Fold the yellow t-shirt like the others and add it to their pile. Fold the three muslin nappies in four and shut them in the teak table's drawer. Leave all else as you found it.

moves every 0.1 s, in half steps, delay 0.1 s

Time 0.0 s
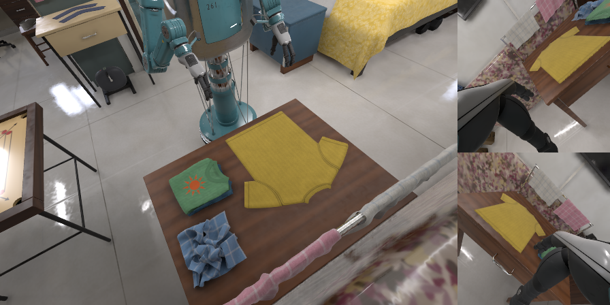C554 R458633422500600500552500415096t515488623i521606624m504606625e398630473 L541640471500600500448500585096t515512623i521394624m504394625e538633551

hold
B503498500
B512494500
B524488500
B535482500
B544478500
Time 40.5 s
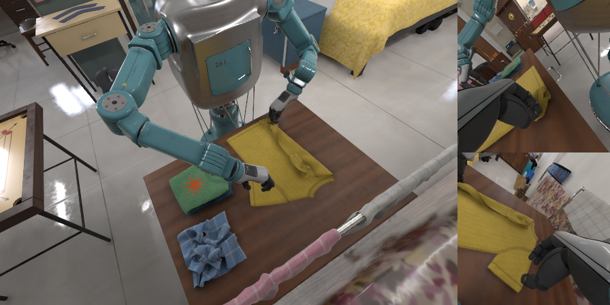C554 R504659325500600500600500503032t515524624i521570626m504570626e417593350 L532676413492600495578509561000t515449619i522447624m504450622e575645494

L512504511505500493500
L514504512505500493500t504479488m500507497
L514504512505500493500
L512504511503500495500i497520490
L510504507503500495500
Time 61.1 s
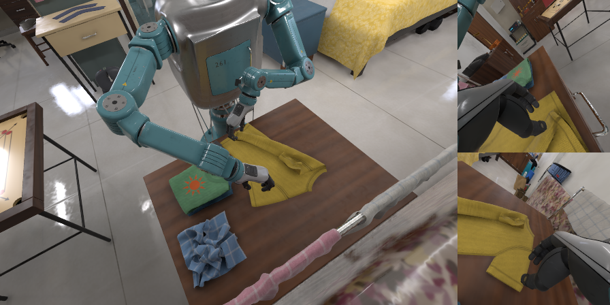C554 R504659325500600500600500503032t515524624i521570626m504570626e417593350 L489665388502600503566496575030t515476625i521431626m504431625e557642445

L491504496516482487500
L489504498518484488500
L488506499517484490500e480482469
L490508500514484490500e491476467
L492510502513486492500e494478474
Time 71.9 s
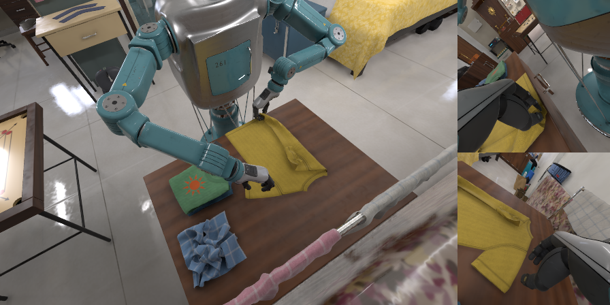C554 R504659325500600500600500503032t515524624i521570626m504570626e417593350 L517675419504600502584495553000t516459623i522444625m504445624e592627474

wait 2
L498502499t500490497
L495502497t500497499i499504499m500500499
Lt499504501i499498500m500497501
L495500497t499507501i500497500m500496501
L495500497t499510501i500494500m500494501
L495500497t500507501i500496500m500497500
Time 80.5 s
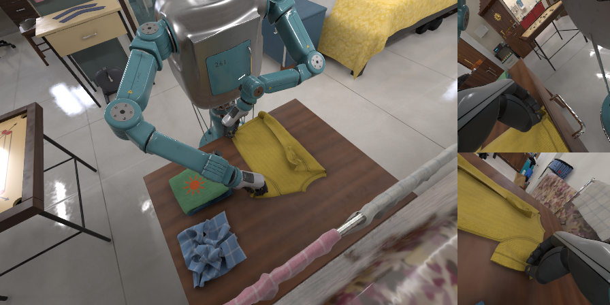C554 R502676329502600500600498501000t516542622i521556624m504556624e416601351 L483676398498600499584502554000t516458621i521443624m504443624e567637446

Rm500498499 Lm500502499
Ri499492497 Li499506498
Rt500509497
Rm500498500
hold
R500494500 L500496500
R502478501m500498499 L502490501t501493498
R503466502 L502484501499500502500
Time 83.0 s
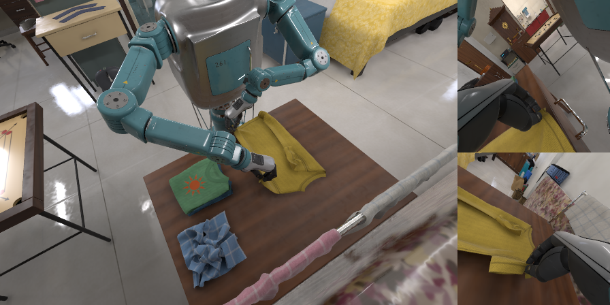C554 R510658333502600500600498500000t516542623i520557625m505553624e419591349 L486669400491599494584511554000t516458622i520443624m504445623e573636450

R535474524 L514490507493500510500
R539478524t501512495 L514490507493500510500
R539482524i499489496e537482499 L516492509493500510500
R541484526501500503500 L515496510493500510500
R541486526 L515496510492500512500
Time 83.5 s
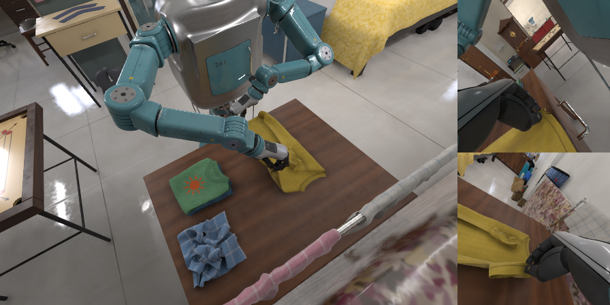C554 R520652339502600500600498500000t516542623i522556625m504553624e427587349 L489666402482598488582522553000t516458622i520443624m504445623e578636458

R542494527 L515498510494500513500
R542496527 L515500510494502513500
R541500526 L515502510492502512500
R539502524 L515502510493500510500
R538508526 L515504510493500510500
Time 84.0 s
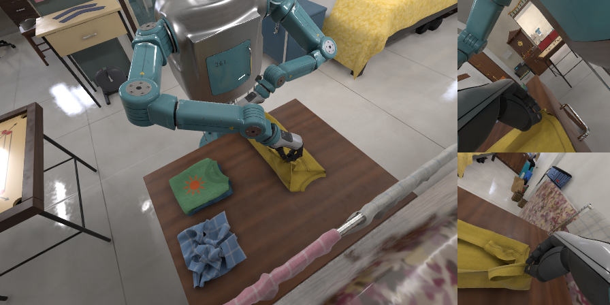C554 R531650346501600500600499500000t516542623i522556625m504553624e437585349 L493666404472594482580534550000t516457622i520443624m504445623e583635467

R539510524e540498508 L515504510493500510500
R537514523 L514508507493500510500
R536516522 L512508508495500511500
R531522522 L512510508496500509500
R530524520 L513510506495500507500
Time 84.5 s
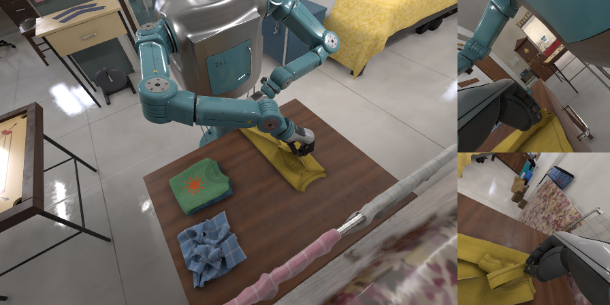C554 R541653352501600500600499501000t516542623i522556625m504553624e447586351 L496667406463590477576544548000t516457622i520443624m504445623e587633475

R526528518 L511510505495500507500
R524530514 L508512506495500507500
R521532512 L507514505495500507500
R516532511 L507512505
R510522507 L503508502499500502500
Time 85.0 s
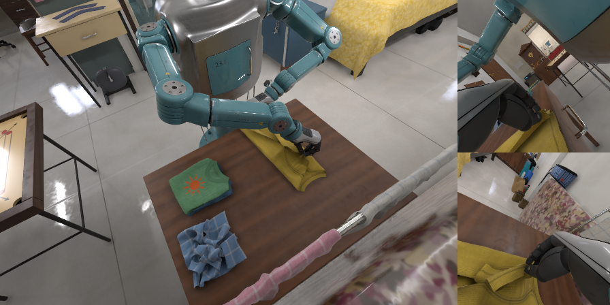C554 R548660357501600500600499501000t516542623i522556625m504553624e455591354 L499670408457586473573551546000t516457622i520443624m504445623e590630478

R503508502
hold
L500500500
R500500500499500502500
hold
hold
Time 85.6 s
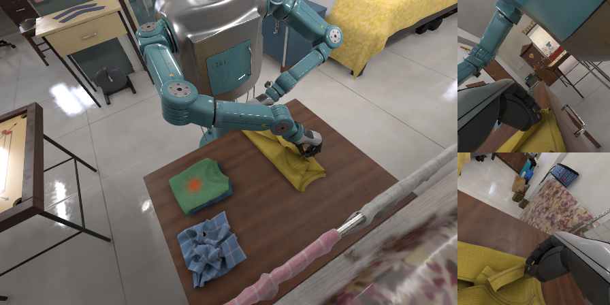C554 R549663357500600500600500500000t516542623i522556625m504553624e457593355 L499671408457586473573551546000t516457622i520443624m504445623e590630478

hold
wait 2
R500508500 L502504501499500502500
R500518500 L505506503497500505500
R502526501 L508510506497500505500
R502528501e507510505 L510512507497500505500e512484496
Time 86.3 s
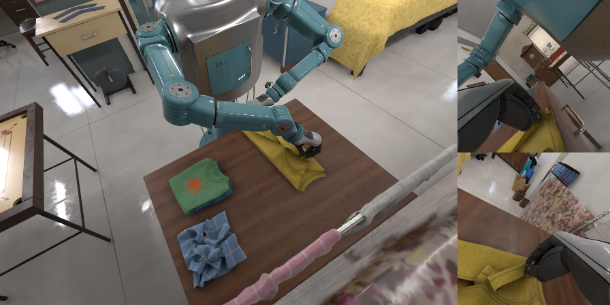C554 R549665357500600500600500500000t516542623i522556625m504553624e457594355 L499671408455585472572553545000t516457622i520443624m504445623e591629478

R502526501 L508512506497500505500e507492500
R502520501 L508508503497500505500e501500506
L503504502
R500504500
hold
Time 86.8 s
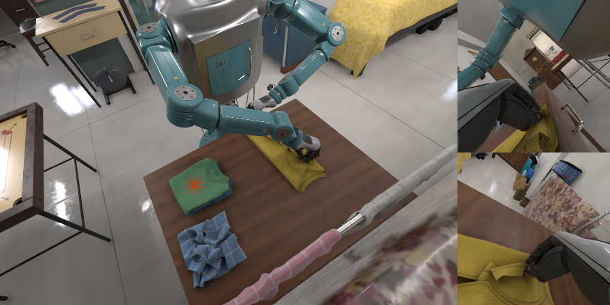C554 R550670358500600500600500501000t516542623i522556625m504553624e459596356 L501673409452582469570557544000t516457622i520443624m504445623e593627479

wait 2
Rt500511496i499490496 Lt501494498i500507498m500501500
Rt500504498i499495498m500501500 Lt500499500i500504499m500499501
Rt499496501i499501500m500505501 Lt499505502i501500501m500497502
Rt499493501i499503500m500506501 Lt499507503i501498501m500496502
Rt499493501 Lt499507502
Ri500502500 Lt500504501
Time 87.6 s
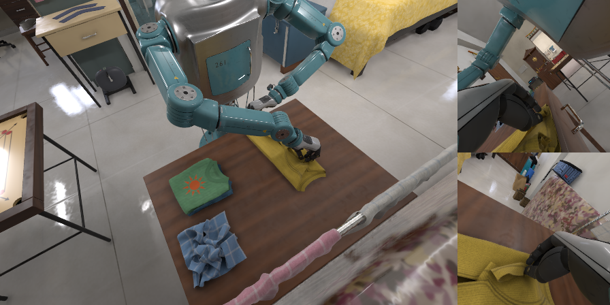C554 R550671358500600500600500501004t515538624i521557625m504557625e459596356 L501674409452582469570557544004t515461624i521443625m504443625e593627479

Rt500495500i500504500m500504500 Lt500504500i500496500m500496500
L500498500
hold
hold
Rt500498500i500503500m500502500 Lt501502500i500498500m500498500
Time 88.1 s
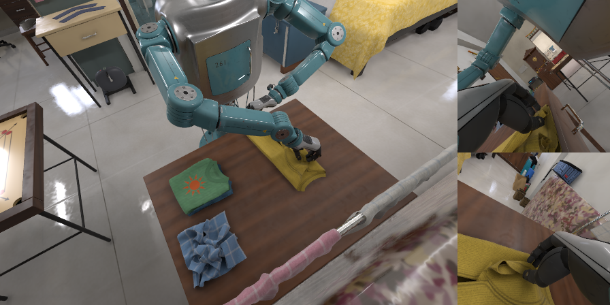C554 R550671357500600500600500500016t515531624i521562625m504562625e459596356 L501673409452582469570557544014t515467625i521438626m504438625e593627479

hold
hold
Lt500501500
Rt500499500m500501500 L497500501501502498500t500501500e496504502
L497500501505502493500e490516510
R501502503t500498500i500501500m500501500 L500500500509500487500t500501500e486522513
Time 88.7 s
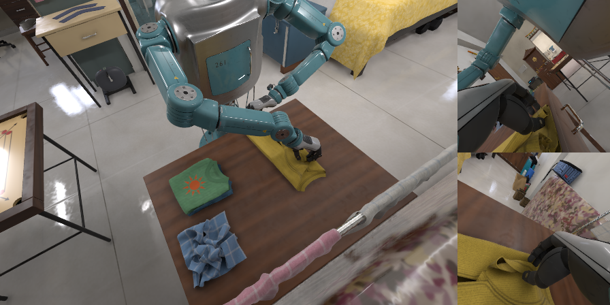C554 R550671357500600500600500500020t515529624i521565625m504564625e459596356 L501673409452583470570556544018t515469625i521436626m504436625e593627479

R502502504m500501500 L501502498514498480500
R502502504i500501500m500501500 L501502498517498475500
R502504504 L501500498519498472500
R504504505 L503502499518500471500i500499500
R505502506 L503502499517500473500
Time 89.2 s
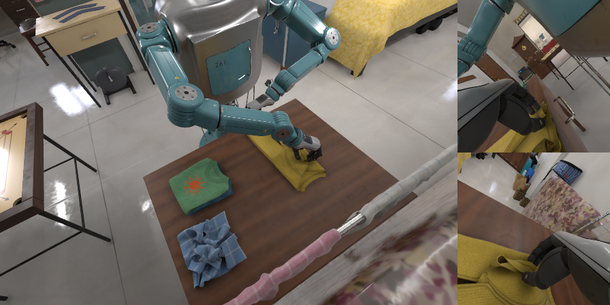C554 R550671358500600500600500500023t515528624i521566625m504566625e459597356 L502674410469593481579537550019t515470624i521436626m504436625e589632478

R506502509 L503500502517500475500
R508500513 L508500506515500479500
R511500515 L513500506512500479500
R516498516 L515502510512500482500
R514500515 L515500510511500484500
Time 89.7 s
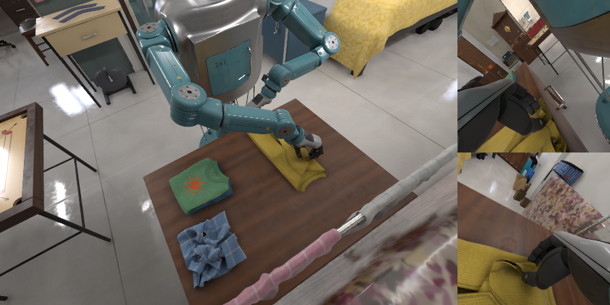C554 R552672361500600500600500501023t515528624i521566625m504566625e461597357 L504675411490599493584512553019t515470624i521435626m504436625e587633470

R511500512 L515500510508500488500
R507496507i500501500m500501500 L512498508505500493500
R503492502 L509496504502500497500
R500486500t501499500i500501500m500501500 L508490503501498498500t500501500m500499500
R498482499 L507482500
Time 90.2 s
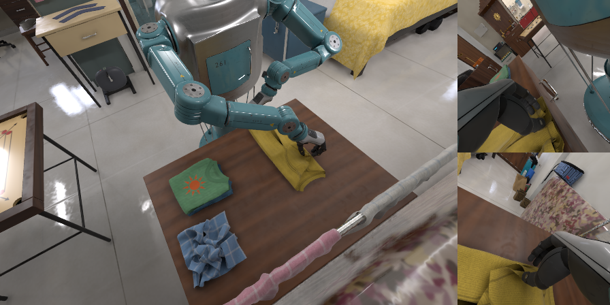C554 R555671363500600500600500501024t515528624i521566625m504567625e463597359 L508674413500600500584501554019t515470624i521435626m504436625e587631468

R498474499t500498500i500502500m500501500 L506474499500498500500t500502500i500499500m500498500
R498468499m500501500 L507468497500496500500t500501500
R497464498t500498500i500502500m500502500e493474493 L507464497500494500500t500501500i500499500
R495460497e493472493 L505460496t500501500
R495466497e492478494 L505468496500496500500
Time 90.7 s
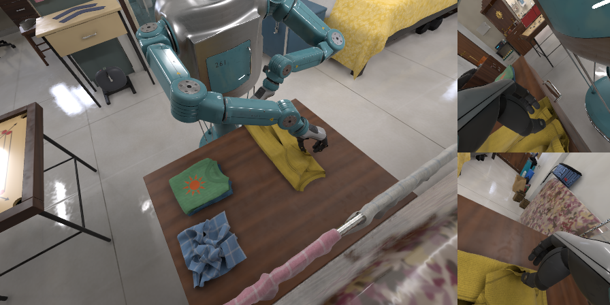C554 R554664363500600500600500500028t515525624i521569625m504568625e462593357 L510667413500600500583500556022t515472625i521434626m504434626e589628467

Re495490497
hold
L500500500
hold
hold
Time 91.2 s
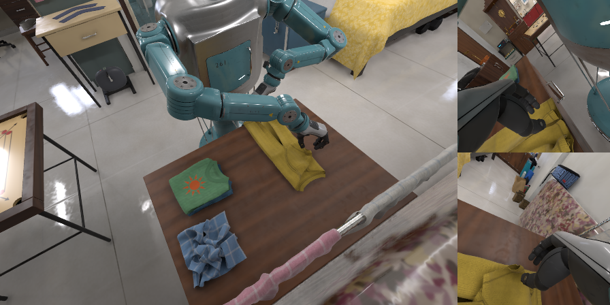C554 R554659363500600500600500500030t515525624i521569625m504569625e461590356 L511663413500600500582500558023t515473624i521434626m504434626e590627465

hold
R491498489500506500500t500499500 L514492497500494500500i500499500m500499500
R480498479500512500500i500501500m500501500 L529484493500488500500t500501500i500498500
R473496472500514500500 L540478488500484500500
R471498468500516500500t500499500m500501500 L543476486500482500500t500502500m500499500
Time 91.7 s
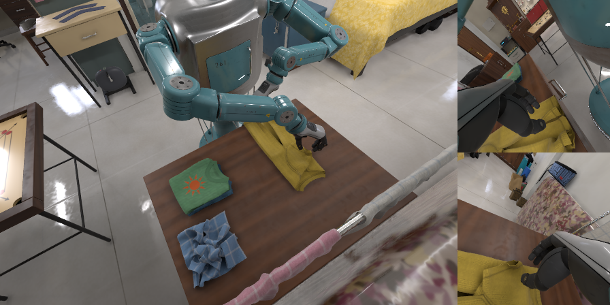C554 R551659360500600500600500495031t515524624i521570625m504570625e459589355 L514661412500600499578501562025t515473624i522433626m504433626e591625467

R469498464500520500500 L549474485500478500500
R467498463500520500500t500499500i500501500m500501500e469486488 L551474482500478500500i500499500m500498500
R467496460500520500500e469486488 L555474477500476500500
R467498460500522500500e471490490 L555478473500476500500t500501500i500499500
R468500461502522501500 L553484466500476500500
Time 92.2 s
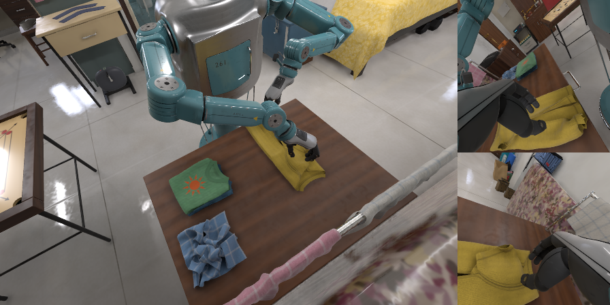C554 R542658351500600500597500478033t515523624i521571625m504571625e451586352 L528654406500600499564501577028t515474624i522432626m504431626e596620472

R472498463500520500500 L549488461500474500500t500502500i500499500m500499500
R476500469500520500500 L547494452500474500500
R484500474500520500500 L546498447500474500500i500499500
R491500477500518500500 L546504440501474498500
R498500482500516500500 L547506435501474498500i500499500m501499500e495496472
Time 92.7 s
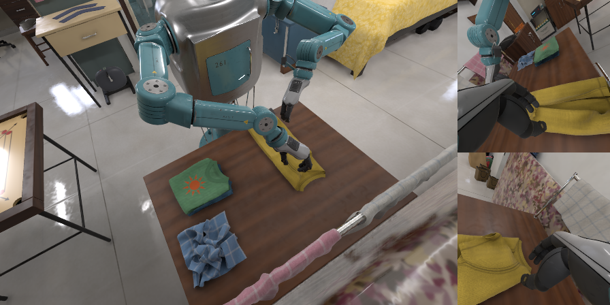C554 R536658342500600500591500460033t515523624i521571625m504571625e445586350 L540652394499600500545500589031t515476624i522430626m504430626e597617471

R500504483500514500500 L548506434498476499500
R500506486499514502500 L548506434498476499500t501501500m500499500
R501508488499514502500 L549510432498478499500
R504506488500512500500 L547510432500478500500
R502508487500512500500 L543512437500480500500
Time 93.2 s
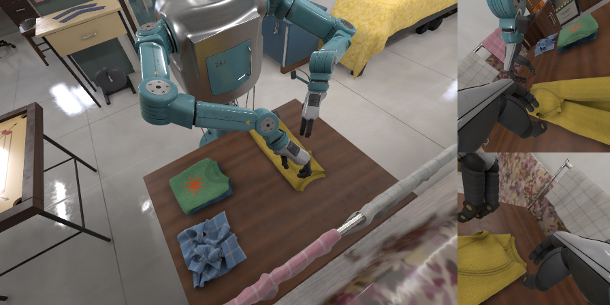C554 R536659338500600500585500448033t515523624i521571625m504571625e446587351 L553654376500600500525500597033t515477624i522430626m504429626e594617463

R501510488500510500500 L539512440498482499500
R501512491500510500500 L536512445498484499500
R503510492500508500500 L531512448498484499500
R503510492500506500500 L520518450498486499500
R502510494500506500500 L510522451500490500500
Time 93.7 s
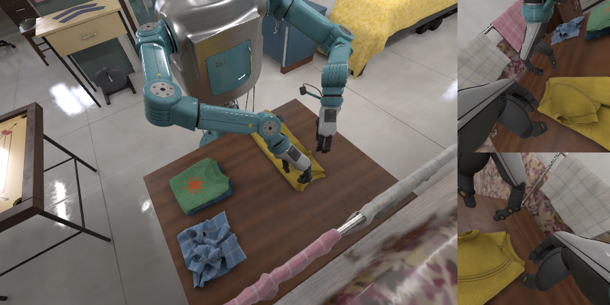C554 R536662336500600500581500441033t515523624i521571625m504571625e447589351 L562657361500600500509500600033t515477624i522430626m504429626e590618454

R501512496 L503524453500492500500
R502510497500504500500 L498524457498492499500
R502508497 L496524461498492499500
R502506497500502500500 L497520466
R501506498 L498512479
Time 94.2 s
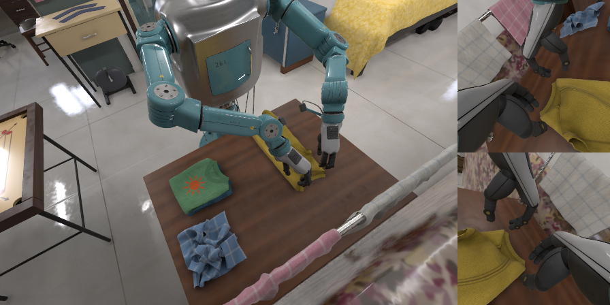C554 R537664334500600500578500438033t515523624i521571625m504571625e449591352 L562664349500600500501500600033t515477624i522430626m504429626e582619444

L500504493498498499500
R500500500
L499500502
hold
hold
R499504504i500499500 L499504502t500499500i499501500m500501500
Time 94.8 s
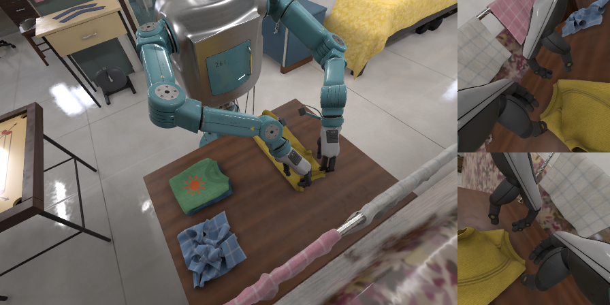C554 R537665334500600500578500438033t515523624i521571625m504571625e449591352 L561665348500600499500501600033t515477624i522430626m504429626e581620442

R500506507 L498508503t500495499i499504499m500502499
R500510510t501504499i500497499m500498499 L495512504t500497500i500503500m500503500
R501512513t500502500i500498500m500497500 L494514505t500496500i500505500m500505500
R500516514t500502500m500499500e504502501 L494516505t500497500i500504500m500505500
R501518513t500506499i500496499m500498499 L494516505t500496500i500506500m500505500e502502504
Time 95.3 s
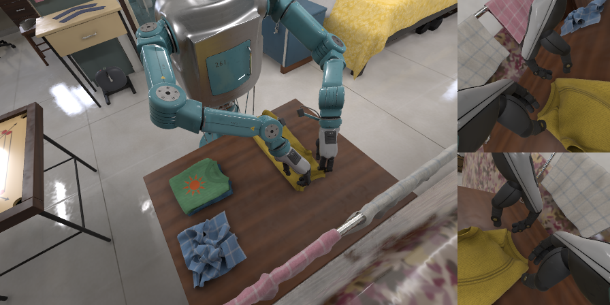C554 R537667336500600500578500438029t515525624i521569625m504569625e449593352 L561667348500600499500501600026t516474624i521433626m504432625e580621443

R499518512t500499500i501500500m500499500 L495518504t500496500m500505500
R499518509t500503500i500497500m500498500 L496518502t500496500
R499520509t500498501i500501501m500499501 L497522505t500499500i500502500m500501500
R500520507t500503500i500498500m500499500 L498520503t500494499i500505499m500502499
R499518504t500499500i500501500m500501500 L499516502t500499500i500501500m500501500
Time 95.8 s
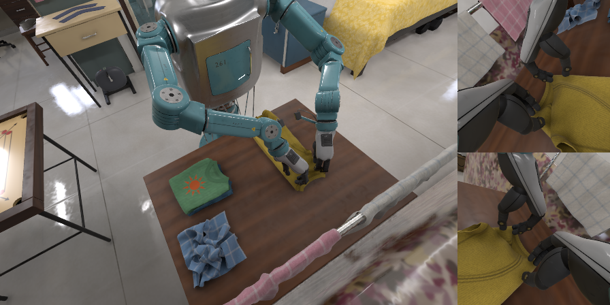C554 R537672339500600500578500438024t515528624i521566625m504567625e450595353 L559672350500600500500500600014t516468624i521439626m504439625e580622444

R501516503t500499500 L499516502t499500500i500498500m501500500
R501516503 L499514502m500499500
R501514503 L500512500
R499508502
Rm500500501 L500504500
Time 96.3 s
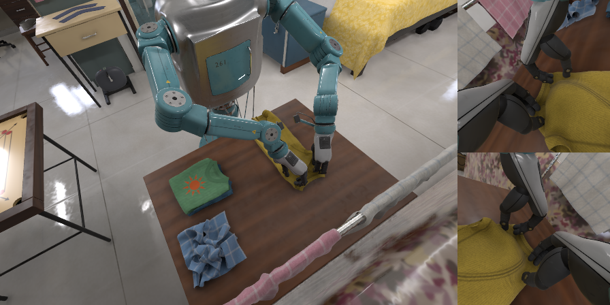C554 R537675340500600500578500438025t515527624i521567625m504568625e451597353 L559675350500600499500501600012t515467624i521440625m504439625e579624444

Rt501498501
Lt500500501m500499501
hold
R497506501 L502504501
R494506498t501497501 L506504502
R491506496 L509504504t500501500
R489506495i500501501 L511504505
